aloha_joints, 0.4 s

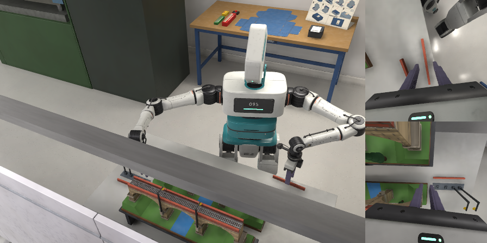R joints 84 71 -73 72 -95 100 27, 466 -542 169, 0 1 -100, -45 -89 -1, 21. L joints 83 56 -99 129 77 -81 -41, 334 208 45, 0 0 -100, -90 44 0, 48. Torso joints 358. Base. Camera 1521 -84 1444, -75 -16 -64, -15 99 -8
[1.448, 0.980, -1.735, 2.259, 1.349, -1.411, -0.720, 0.37, 1.470, 1.233, -1.274, 1.259, -1.658, 1.754, 0.477, 0.17, 0.358, 0.000, 0.000, 0.000]

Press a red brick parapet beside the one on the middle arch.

[1.449, 0.981, -1.735, 2.259, 1.351, -1.410, -0.721, 0.37, 1.414, 1.255, -1.268, 1.139, -1.677, 1.692, 0.870, 0.17, 0.358, 0.000, 0.000, 0.000]
